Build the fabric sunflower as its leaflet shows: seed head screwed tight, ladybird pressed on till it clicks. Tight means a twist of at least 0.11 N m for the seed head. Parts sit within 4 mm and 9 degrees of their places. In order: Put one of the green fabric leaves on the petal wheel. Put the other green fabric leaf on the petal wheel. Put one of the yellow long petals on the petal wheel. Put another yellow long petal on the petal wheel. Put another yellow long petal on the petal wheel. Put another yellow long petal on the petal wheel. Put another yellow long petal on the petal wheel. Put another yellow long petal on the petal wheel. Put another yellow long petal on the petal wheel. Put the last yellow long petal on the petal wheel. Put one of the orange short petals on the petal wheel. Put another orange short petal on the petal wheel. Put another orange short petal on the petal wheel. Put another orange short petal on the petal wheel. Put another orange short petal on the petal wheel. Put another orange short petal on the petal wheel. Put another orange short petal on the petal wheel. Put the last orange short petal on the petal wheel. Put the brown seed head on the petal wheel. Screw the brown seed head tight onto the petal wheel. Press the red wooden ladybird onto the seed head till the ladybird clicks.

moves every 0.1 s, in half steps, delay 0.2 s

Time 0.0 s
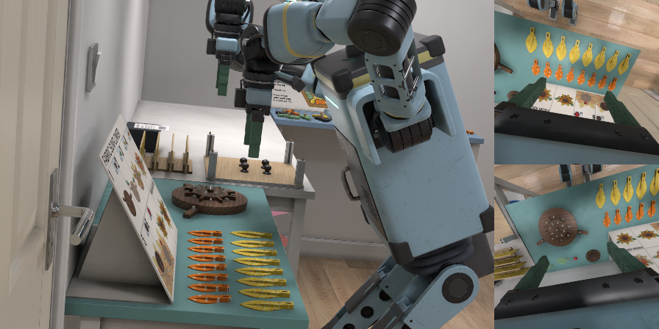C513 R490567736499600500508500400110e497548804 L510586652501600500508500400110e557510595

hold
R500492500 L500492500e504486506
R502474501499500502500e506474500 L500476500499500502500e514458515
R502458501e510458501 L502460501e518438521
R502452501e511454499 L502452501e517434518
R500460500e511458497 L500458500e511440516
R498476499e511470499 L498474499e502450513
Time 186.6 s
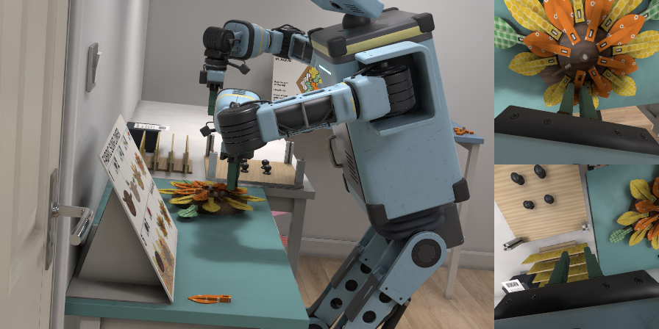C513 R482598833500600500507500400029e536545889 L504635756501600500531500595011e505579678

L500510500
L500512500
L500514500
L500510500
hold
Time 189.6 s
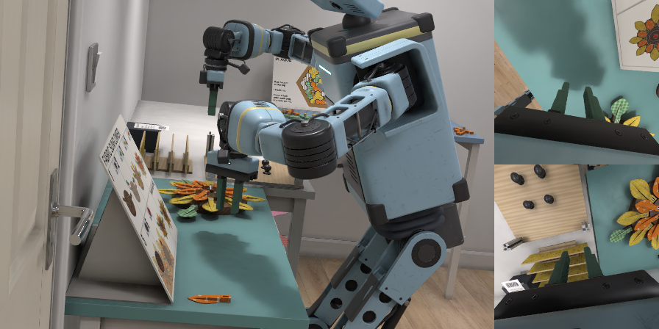C513 R482598833500600500507500400029e536545889 L502631690500600500409500541028e539573621

L496500393500414500500
L496500393500414500500
L498500392500414500500
L497500389500416500500
L495500389500418500500
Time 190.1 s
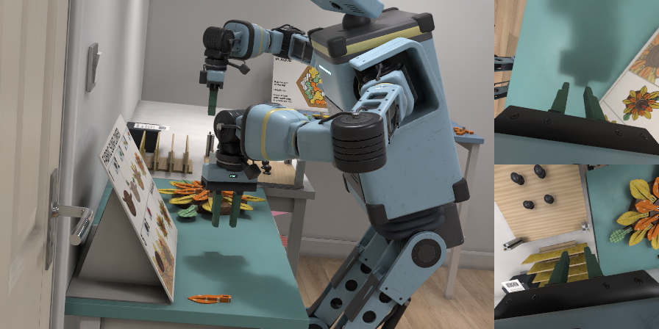C513 R482598833500600500507500400029e536545889 L501631657500600500412500453028e563564609

L496500387500420500500
L495498382500422500500
L496500379502426501500
L496504380500430500500
L495518389500442500500
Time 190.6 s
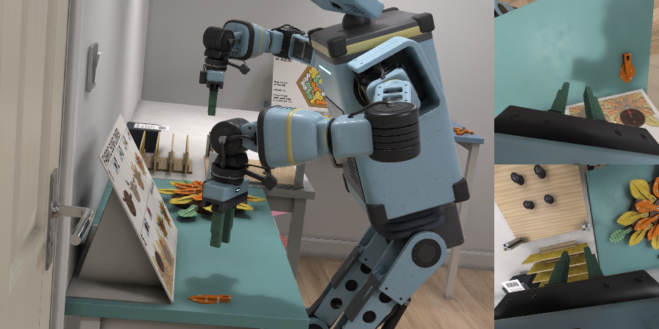C513 R482598833500600500507500400029e536545889 L500631629500600500463500407028e572559606

L496534406500458500500
L498542442500478500500
L499540478
L499526496
hold
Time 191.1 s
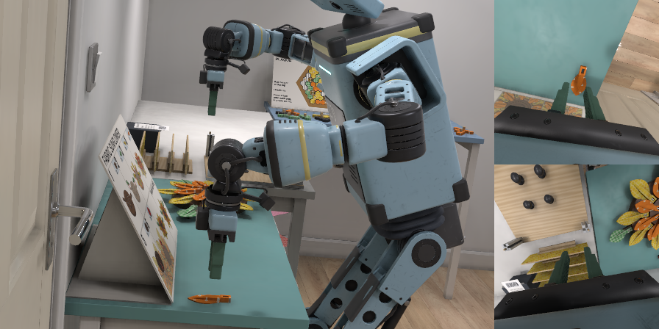C513 R482598833500600500507500400029e536545889 L499638602500600501511501401028e572560606

hold
hold
hold
L501516498e496498501
L502532494
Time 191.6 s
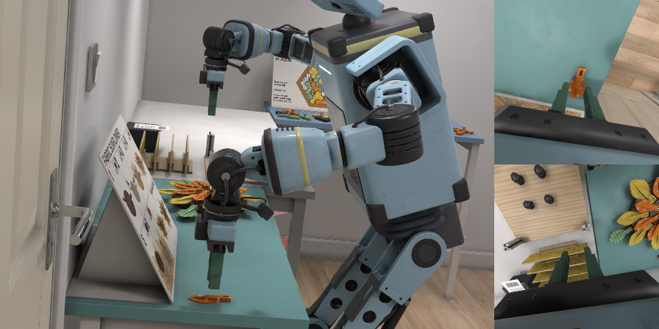C513 R482598833500600500507500400029e536545889 L499640601500600500510500400028e572560606

L501532496
L503528499
hold
L500504500
hold
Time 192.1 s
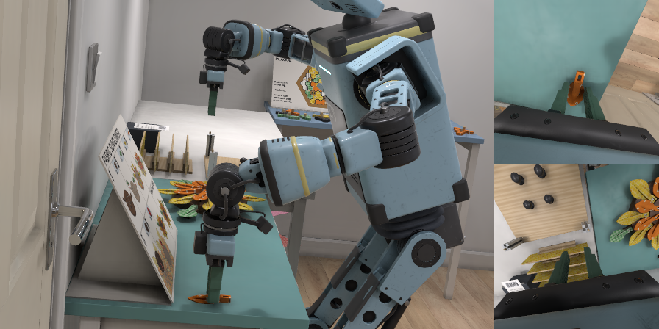C513 R482598833500600500507500400029e536545889 L499647601500600500510500400028e570562607

hold
L500500500500500500478
hold
hold
hold
L500486500
